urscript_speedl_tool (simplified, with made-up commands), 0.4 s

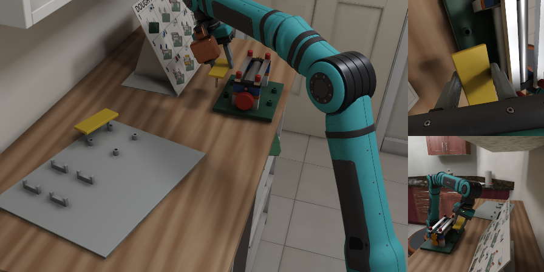R 97 703 1457, 36 93 -11, 89 -38 -26, 45. Camera 807, 3 55 84, 100 -6 0

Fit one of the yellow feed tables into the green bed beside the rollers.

speedl(in_tool([0.042, 0.017, 0.032, 0.00, 0.00, 0.00]), a=5)
rq_move(174)
